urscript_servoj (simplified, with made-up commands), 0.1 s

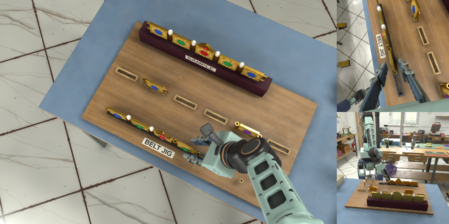R joints 0 42 3 104 47 33 71, 563 137 75, 15 43 -89, 94 -34 0, 35. Torso joints 436. Base. Camera 408 189 1039, 25 3 -97, 12 -99 0
servoj([0.0027, 0.7360, 0.0462, 1.8142, 0.8290, 0.5709, 1.2445])
rq_move(190)
set_torso([0.436])
set_base([0.000, 0.000, 0.0000])

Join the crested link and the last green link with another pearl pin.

servoj([-0.0010, 0.7074, 0.0355, 1.8227, 0.8169, 0.5908, 1.2606])
